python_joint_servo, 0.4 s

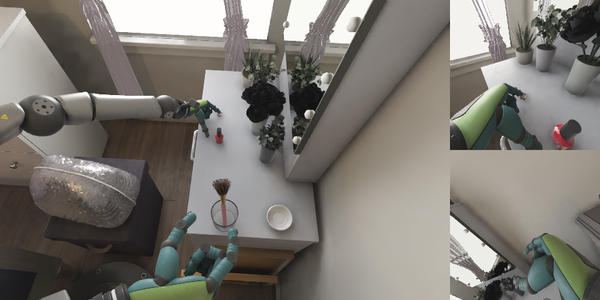R joints 126 37 -132 134 -163 77 21, 557 -104 429, 74 61 -27, 63 -77 -1, 34, tips 15 13 124, 15 80 125, 6 44 74, -10 40 66, -21 39 59. L joints 66 21 -112 22 107 -11 54, 790 330 14, 34 -45 -83, -77 -64 3, 72, tips 15 12 123, 16 -106 124, 6 -44 74, -10 -40 66, -21 -39 59. Camera 526 -188 824, 26 42 -87, 86 -51 2
right.servo_j([2.202, 0.638, -2.310, 2.334, -2.850, 1.340, 0.370])
right.gripper.move(0.034)
right.move_thumb(0.015, 0.013, 0.124)
right.move_index(0.015, 0.080, 0.125)
right.move_middle(0.006, 0.044, 0.074)
right.move_ring(-0.010, 0.040, 0.066)
right.move_little(-0.021, 0.039, 0.059)
left.servo_j([1.151, 0.372, -1.946, 0.379, 1.862, -0.189, 0.948])
left.gripper.move(0.072)
left.move_thumb(0.015, 0.012, 0.123)
left.move_index(0.016, -0.106, 0.124)
left.move_middle(0.006, -0.044, 0.074)
left.move_ring(-0.010, -0.040, 0.066)
left.move_little(-0.021, -0.039, 0.059)

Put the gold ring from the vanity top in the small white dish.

right.move_middle(0.006, 0.044, 0.073)
right.move_ring(-0.010, 0.040, 0.065)
right.move_little(-0.022, 0.039, 0.060)
left.servo_j([1.152, 0.373, -1.948, 0.382, 1.861, -0.191, 0.952])
left.move_middle(0.006, -0.044, 0.075)
